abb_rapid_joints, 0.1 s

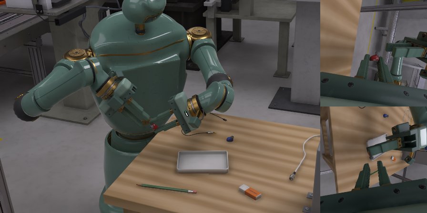R joints 103 46 -53 101 -113 92 -128, 630 -148 145, 35 60 -72, 29 66 69, 19. L joints 97 -7 -32 44 -124 118 -27, 624 -105 111, -38 -82 -43, -35 -31 89, 21. Torso joints 111. Camera 1828 -474 813, -85 27 -45, 34 94 -7
T_ROB_R: MoveAbsJ [102.8,46.4,-52.9,101.5,-113.3,92.3,-128.4], vmax, fine, tool0;
T_ROB_R: g_MoveTo 19.1;
T_ROB_L: MoveAbsJ [96.8,-7.2,-31.7,44.0,-123.6,118.2,-27.5], vmax, fine, tool0;
T_ROB_L: g_MoveTo 20.7;
Set_torso [110.6];

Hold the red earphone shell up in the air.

T_ROB_R: MoveAbsJ [102.8,46.4,-52.8,101.5,-113.3,92.3,-128.4], vmax, fine, tool0;
T_ROB_L: MoveAbsJ [96.2,-7.9,-30.5,44.6,-123.6,116.3,-24.8], vmax, fine, tool0;
T_ROB_L: g_MoveTo 17.2;
